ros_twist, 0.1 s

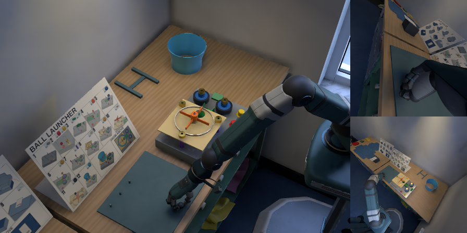R 517 435 863, 0 0 -100, 74 68 0, 17, tips 15 29 125, 24 61 126, 6 62 125. Base. Camera 190 1210 2249, 28 -62 -74, -91 -42 0

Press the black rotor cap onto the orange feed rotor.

twist: {linear: {x: 0.000, y: 0.000, z: 0.000}, angular: {x: 0.00, y: 0.00, z: 0.00}}
gripper: {position: 0.002}
thumb: {thumb_x: 0.000, thumb_y: 0.000, thumb_z: 0.000}
index: {index_x: 0.000, index_y: 0.000, index_z: 0.000}
middle: {middle_x: 0.000, middle_y: 0.000, middle_z: 0.000}
cmd_vel: {linear: {x: 0.000, y: 0.000}, angular: {z: 0.00}}
